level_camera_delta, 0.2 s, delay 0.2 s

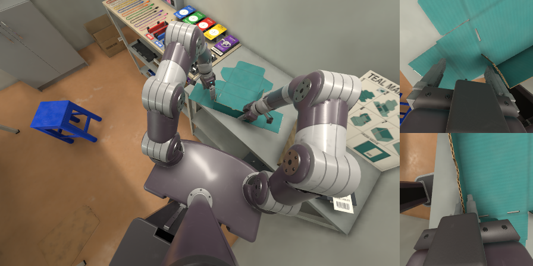R 237 684 360, -31 94 15, 41 -1 91, 7. L 55 667 523, 17 98 -13, 43 -19 -89, 94. Base. Camera 711, 0 93 36, 100 0 0

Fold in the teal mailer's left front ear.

R499501499500498500493 L533501459495465504500 B500500500
